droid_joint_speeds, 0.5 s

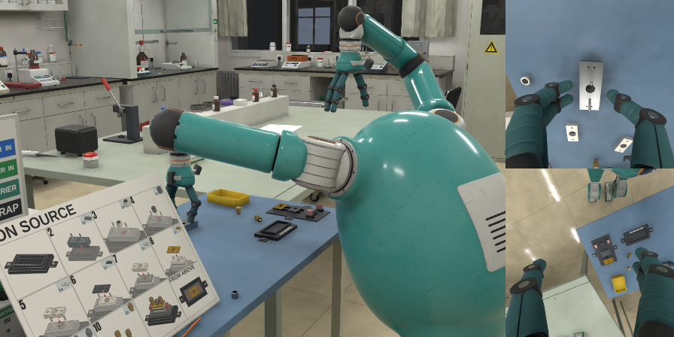R joints 139 70 -53 113 133 -115 -1, 339 -152 337, 0 0 -100, 0 100 0, 126, tips 0 -75 146, 12 74 147, -12 74 147. L joints 120 73 -96 91 -77 77 -126, 565 275 44, 0 1 -100, -98 -22 0, 50, tips 0 34 145, 12 -33 147, -12 -33 147. Torso joints 369. Base. Camera -760 1116 567, 75 -62 -24, -64 -77 -1

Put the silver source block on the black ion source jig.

[0.00, 0.00, 0.00, 0.00, 0.00, 0.00, 0.00, 0.00, 0.000, 0.000, 0.000, 0.000, 0.000, 0.000, 0.000, 0.000, 0.000, -0.06, -0.02, -0.01, 0.00, -0.04, -0.06, 0.01, 0.60, 0.000, 0.000, 0.000, 0.000, 0.000, 0.000, 0.000, 0.000, 0.000, 0.000, 0.000, 0.000, 0.000]
